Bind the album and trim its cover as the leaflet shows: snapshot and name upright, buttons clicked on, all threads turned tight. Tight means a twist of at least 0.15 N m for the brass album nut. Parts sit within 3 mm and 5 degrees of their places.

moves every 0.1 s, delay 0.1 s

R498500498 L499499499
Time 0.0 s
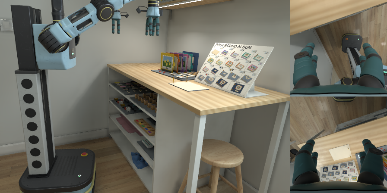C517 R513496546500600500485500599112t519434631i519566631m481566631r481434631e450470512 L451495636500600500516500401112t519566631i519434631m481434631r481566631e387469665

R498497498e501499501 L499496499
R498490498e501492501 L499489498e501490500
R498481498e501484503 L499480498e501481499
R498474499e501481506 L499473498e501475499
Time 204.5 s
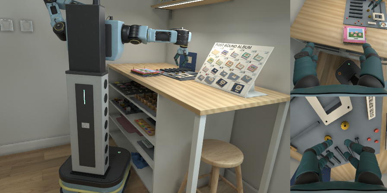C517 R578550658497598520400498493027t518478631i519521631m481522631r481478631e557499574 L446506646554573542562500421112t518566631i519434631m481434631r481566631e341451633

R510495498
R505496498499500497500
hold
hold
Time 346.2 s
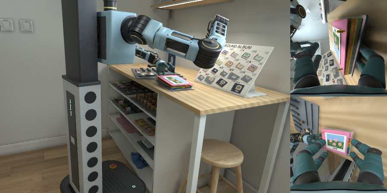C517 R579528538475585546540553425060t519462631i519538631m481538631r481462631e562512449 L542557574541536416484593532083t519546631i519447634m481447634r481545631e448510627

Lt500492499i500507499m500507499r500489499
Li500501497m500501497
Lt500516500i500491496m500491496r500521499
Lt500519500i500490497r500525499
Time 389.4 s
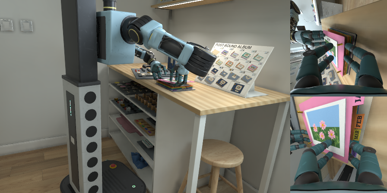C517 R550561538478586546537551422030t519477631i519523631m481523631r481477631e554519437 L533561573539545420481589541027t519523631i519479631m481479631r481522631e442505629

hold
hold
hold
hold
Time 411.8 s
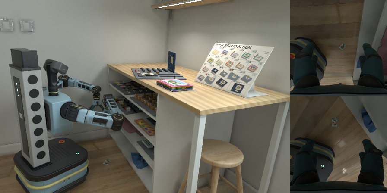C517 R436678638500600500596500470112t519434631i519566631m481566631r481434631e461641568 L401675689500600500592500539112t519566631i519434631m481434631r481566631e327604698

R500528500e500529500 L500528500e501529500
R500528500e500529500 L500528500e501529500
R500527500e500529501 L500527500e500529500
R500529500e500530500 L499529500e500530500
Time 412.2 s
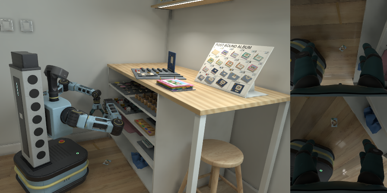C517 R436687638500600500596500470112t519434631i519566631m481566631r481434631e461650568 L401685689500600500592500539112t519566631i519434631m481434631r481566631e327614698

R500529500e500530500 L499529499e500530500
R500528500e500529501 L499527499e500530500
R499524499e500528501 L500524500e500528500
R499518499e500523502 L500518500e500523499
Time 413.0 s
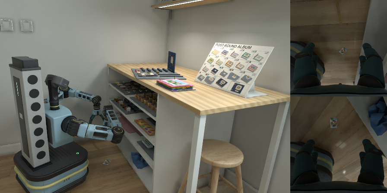C517 R435700638500600500596500470112t519434631i519566631m481566631r481434631e461665569 L401698689500600500592500539112t519566631i519434631m481434631r481566631e326629698

hold
hold
R499507501t500506500i500494500m500494500r500506500e500499500 L499506502t500494500i500506500m500506500r500494500
R498515503t500512500i500488500m500488500r500512500e501497500 L498512505500499500500t500488500i500512500m500512500r500487500
R497526506t500511500i500489500m500488500r500512500e500501500 L496521509500498500500t500488500m500512500r500488500
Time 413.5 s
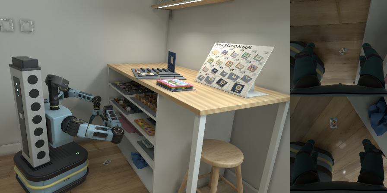C517 R435701638500600500596500470109t519438631i519563631m481562631r481437631e461665569 L401699690500600500592500539109t519562631i519437632m481437631r481563631e326630698

R496535508500501500500t500511500i500489500m500489500r500511500 L495528512500497500500t500489500i500510500m500511500r500489500
R496542509t500511500i500489500m500489500r500511500 L493535515500496500500t500489500i500510500m500511500r500489500
R495546510t500511496i500489498m500489496r500511496 L493539517500495500500t500489494i500510499m500511497r500488495
R495548510t500511489i500490492m500489490r500511490 L492541518501495500500t500489489i500510495m500511492r500489490
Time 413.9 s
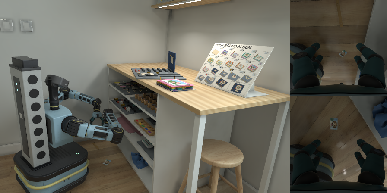C517 R434712641500600500595500470080t519453631i519549632m481548631r481452631e460668570 L400708693500600500591500542080t519547631i519450632m481451631r481548631e326635700

R495549510501501499500t500516482i500487486m500485484r500515484 L492542518501495499500t500484483i500511488m500514485r500483483
R494550510t500511491i500486491m500488492r500512492 L492542518501496499500t500486485i500516482m500515483r500486484
R495550511t500508499i500483495m500484496r500516496 L492542518500496499500t500490489i500514484m500512486r500489487
R494550511501501500500t500502496i500496494m500495494r500505494 L492542517500496500500t500492494i500511488m500509490r500492492
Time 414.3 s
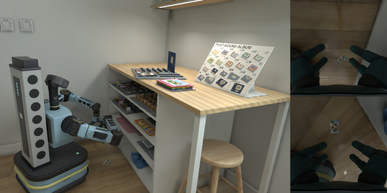C517 R433726644500600499595500469050t518469617i519535621m481534619r481466619e458672572 L398720699500600500589500546050t519530615i519464622m481466619r481532617e325639700

R494549510i500500494m500499494 L493542518500495500500t500491497i500509493m500508495r500492496
R494549511t500500495i500502494 L492542518501495500500t500497499i500508496m500509497
R495549510t500504498i500495497m500495497r500505497 L492542518501495499500t500496500i500503498m500503499e505519499
R495548510501501499500t500500499i500499498m500500499r500499499 L493542518501496499500i500505499m500504499r500496499
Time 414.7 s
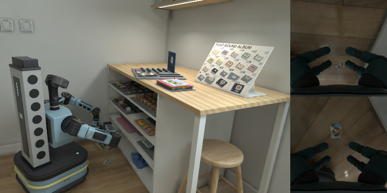C517 R431744648500600499595500468042t519471613i519530615m481528614r481472614e453680576 L395735705499600500586501551027t519521609i519478609m481479609r481522609e326648701

R495547509t500499500 L493542518501496499500t500497499i500504498m500503498r500496498
R496543507 L493542518501495500500t500499500i500503500m500502500r500498500
R498539505 L492541518501495500500
R499535503 L493540516500496500500
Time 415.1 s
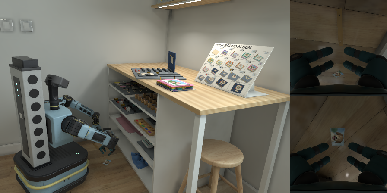C517 R430759651500600499595500467041t519472613i519528613m481528613r481471613e448685580 L393749711500600500583501555021t519518609i519481608m481481609r481519609e329655700

R499531502 L494538514500497499500
R499526501 L495536510501497499500
R499521500 L497533507
R500513500 L498530504
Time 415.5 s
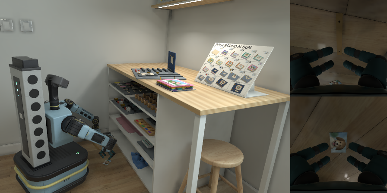C517 R429768651500600499595500467041t519471613i519529613m481528613r481471613e446688581 L391760715500600499582501558021t519518609i519481609m481481609r481519609e331662698

L499526502
R500502500 L499522501
L500518500
L500512500
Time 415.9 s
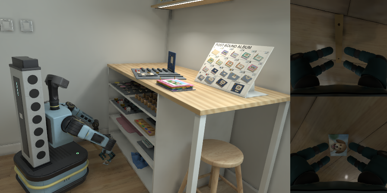C517 R429771651500600500595500467041t519471613i519529613m481528613r481471613e445689582 L391770716500600500581500559021t519518609i519481609m481481609r481519609e334669695

hold
L500502499500500500500
hold
hold
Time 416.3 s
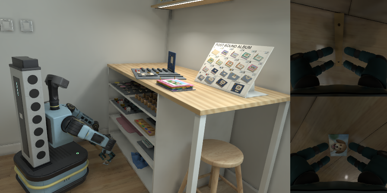C517 R429771651500600500595500467041t519471613i519529613m481528613r481471613e445689582 L391772716500600500581500559021t519518609i519481609m481481609r481519609e334670694

L500499500
hold
hold
R501500500
L501498501
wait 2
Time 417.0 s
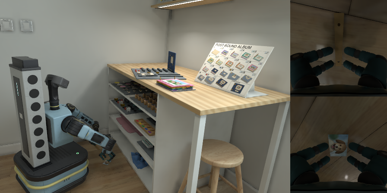C517 R430772651500600500595500467041t519471613i519529613m481528613r481471613e445689582 L391772716500600500581500559021t519518609i519481609m481481609r481519609e334670694

hold
hold
R499505500 L499506499
R499511500500500501500 L499512499
R499515499 L499516499
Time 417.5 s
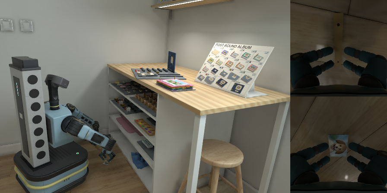C517 R430772651500600500595500467041t519471613i519529613m481528613r481471613e445689582 L391773716500600500581500559021t519518609i519481609m481481609r481519609e335671694

R500515499 L499516499
R499514499 L500514499
R500512500 L499512500
R500508500 L500508500
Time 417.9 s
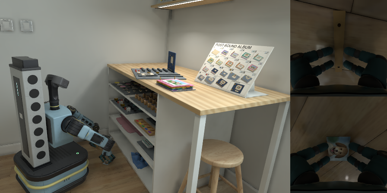C517 R429778651499600500595501467041t519471613i519529613m481528613r481471613e442691583 L391778716500600500581500559021t519518609i519481609m481481609r481519609e337675691

hold
Rm500501500
hold
Lt500501500
hold
Rt500503497i500497497m500498497r500503497 Lt500496500i500505500m500505500r500495500
Rm500497497
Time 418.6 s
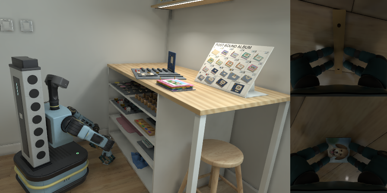C517 R429778651500600500594500467041t519471613i519529613m481528613r481471613e442691583 L391779716500600500581500559021t519518609i519481609m481481609r481518609e337676690

Lt500495500m500505500
Rt500501500i500499500m500499500r500501500 Lt500495500i500505500m500505500r500495500
Rt500503499i500496499m500496499r500504499 Lt500500501i500500501m500500501r500498500
Rt500505498i500493497m500493497r500507497 Lt500500499i500502499m500502499r500498499
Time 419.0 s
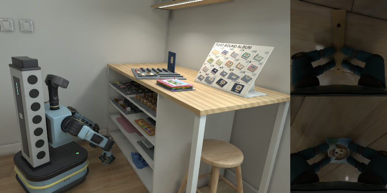C517 R429778651500600500595500467038t519473611i519527611m481527611r481473611e442691583 L391779716500600500581500559011t519513609i519486609m481486609r481513609e337676690

Rt500506497i500491496m500491496r500509496 Lt500497498i500505497m500505497r500496497
Li500506497m500506497r500495497
Lm500506497r500494497
Lt500496498i500506497
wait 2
R500500500 L499500499
R500499500 L499499499
R500496500 L499497499
R500494500 L499494500
R500490500 L500491500
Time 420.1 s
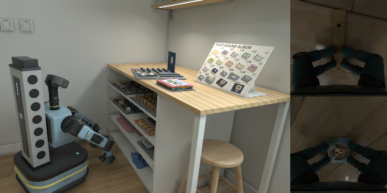C517 R429778651500600500595500467037t519473611i519527611m481527611r481473611e442691583 L391779716500600500581500559010t519513608i519487609m481487609r481513609e337676691

R500488500 L500488500
R500487500 L500487500
R500486500 L500485500
R500484499 L499483500
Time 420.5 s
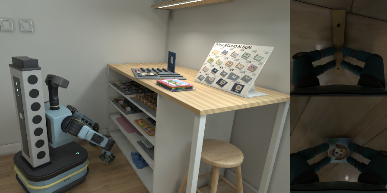C517 R429775651500600500595500467037t519473611i519527611m481527611r481473611e443690582 L391776716500600500581500559009t519512608i519487609m481487609r481512609e336673692

R500482499 L499482500
R500481500 L500480500
R500481500 L500481499
R500486500 L500485500
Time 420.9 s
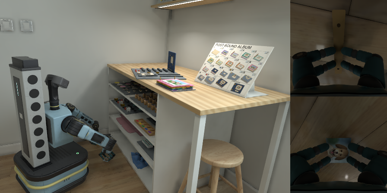C517 R429769651500600500595500467037t519473611i519527611m481527611r481473611e446687581 L391770716500600500581500559009t519512608i519487609m481487609r481512609e333668696

hold
hold
hold
Li500507495m500507495
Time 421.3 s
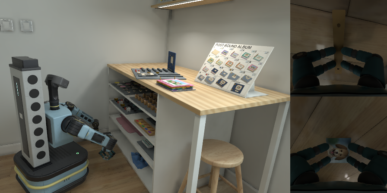C517 R429766651500600500595500467037t519473611i519527611m481527611r481473611e447687581 L391767716500600500581500559009t519512608i519487609m481487609r481512609e332667696

hold
R500498500 L500498499
R501488498 L502488495500501500500
R502477496 L504475490500502500500
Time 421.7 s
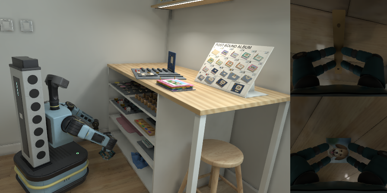C517 R430765651500600500594500467037t519473611i519527611m481527611r481473611e447686580 L391766716500600500581500559009t519513608i519487609m481487609r481513609e332666696

R503462493 L506460485500504500500
R505452490 L507449480500505500500e492466510
R505446489500499500500 L508442478500506500500e492461508
R505443488e516482486 L508439477500506501500
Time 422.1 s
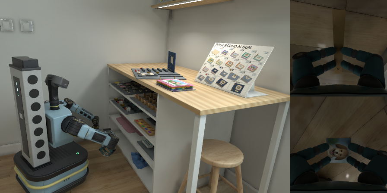C517 R431754649500600501595501467037t519473611i519527611m481527611r481473611e451683578 L393754711500600500583499555009t519513608i519487609m481487609r481513609e330659699

R506441488499499500500 L509439476500506501500
R505441488 L509439476499506501500
R506440488499499500500 L509438476499506500500
R506440488 L509438476499506500500
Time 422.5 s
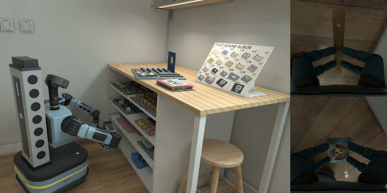C517 R432736645500600501595500468037t519473611i519527611m481527611r481473611e456677573 L396735704500600501587499550009t519513609i519487609m481487609r481513609e327648701

R506441488499499500500 L509438476500506501500e499469497
R505441488 L509438476500506501500e500470496
R505442488499499500500 L509438476499506501500e503470494
R505443488 L509440476499506501500
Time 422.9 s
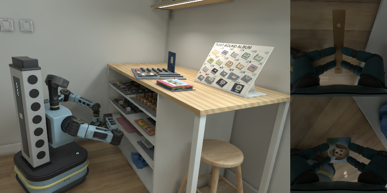C517 R434715641500600501595500469037t519473611i519527611m481527611r481473611e460668569 L399713696501600501590499543009t519513609i519487609m481487609r481513609e326636700

R504452490e507476497 L508448479499505501500
R503462492499499500500e506476498 L506459483
R502476495e504481499 L503474490500502500500
hold
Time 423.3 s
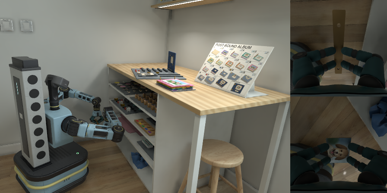C517 R435702639500600501595500470037t519473611i519527611m481527611r481473611e462662568 L401700690500600500592500540009t519513609i519487609m481487609r481513609e326630698

L500495498500501500500
L500498499
L500499499
hold
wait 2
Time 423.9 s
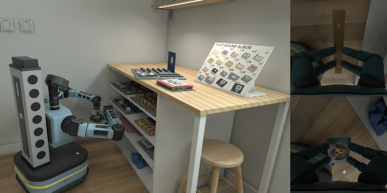C517 R436700638500600500595500470037t519473611i519527611m481527611r481473611e463660568 L401698689500600500592500539009t519513609i519487609m481487609r481513609e326629698

hold
L500500499
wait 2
R500499499 L499499500
R500496499 L499497500
R500493499e500494500 L499493500e500495500
R500488500e500489501 L500488500e501491500
R500484500e500484501 L500484500e501485500
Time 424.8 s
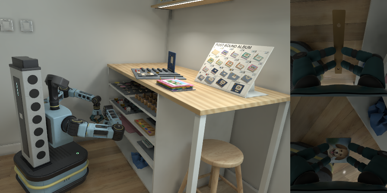C517 R436699638500600500595500470037t519473611i519527611m481527611r481473611e463658568 L401697689500600500592500539009t519513609i519487609m481487609r481513609e326627698

R500480500e500480501 L500480500e501481500
R500476500e500477501 L500476499e501478500
R500472500e500475501 L500472499e501475500
R500468500e500473501 L500468500e500473500
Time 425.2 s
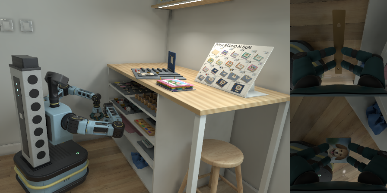C517 R436694638500600500595500470037t519473611i519527611m481527611r481473611e463653568 L401691689500600500592500539009t519513609i519487609m481487609r481513609e326623698

R499469500e500472501 L500468500e500472500
R499470499e500472501 L499469500e500472500
R499472499e500473501 L499472500e501473500
R500472499e500473500 L499473500e501474500
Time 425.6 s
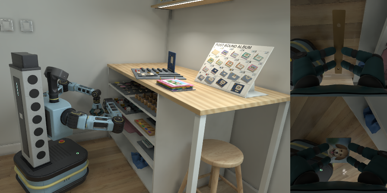C517 R436683638500600500595500470037t519473611i519527611m481527611r481473611e463642568 L401680689500600500592500539009t519513609i519487609m481487609r481513609e326611698

R500472500e500473501 L500473500e501474500
R500474500e500474501 L500473500e501474500
R500475500e500475501 L500474499e501475500
R500475500e500475501 L500475499e501476500
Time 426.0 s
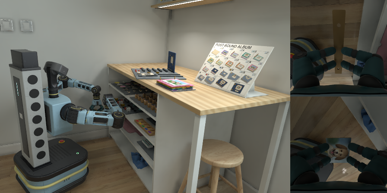C517 R436675638500600500595500470037t519473611i519527611m481527611r481473611e463636568 L401673689500600500592500539009t519513609i519487609m481487609r481513609e326605698

R500475500e500476501 L499475499e501476500
R500474500e500475501 L499474500i500506496m500506496r500493495e501476500
R499475499e500476500 L499476500e501476500
R499475499e500476500 L500475500e501476500
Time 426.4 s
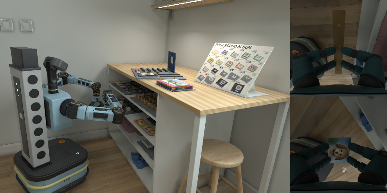C517 R436666638500600500595500470037t519473611i519527611m481527611r481473611e463626568 L401664689500600500592500539009t519513609i519487609m481487609r481513609e326595698

R499475499e500476501 L500475500e501476500
R500475500e500476501 L500475500e501477500
R500476500e500477501 L499476499e501477500
R500476500e500477501 L499476499e501477500
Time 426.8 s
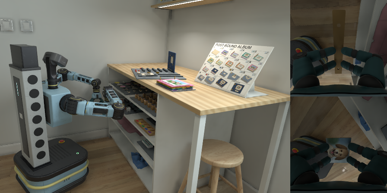C517 R436658638500600500595500470037t519473611i519527611m481527611r481473611e463618568 L401656689500600500592500539009t519513608i519487609m481487609r481513609e326587698

R500476500e500477501 L499476499e501477500
R499477500e500477500 L500477500e501478500
R499477499e500477500 L500477500e501478500
R499476499e500477501 L500476500e501478500
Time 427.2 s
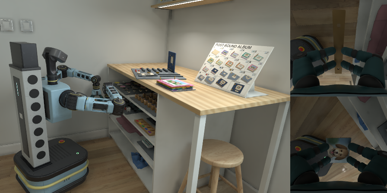C517 R436651638500600500595500470037t519473611i519527611m481527611r481473611e463611568 L401649689500600500592500539009t519513608i519487609m481487609r481513609e326580698

R500476499e500478501 L499476500e501478500
R500477500e500478501 L499477500e501478500
R500478500e499478501 L499478500e501478500
R499476500e499477501 L500476499e501477500
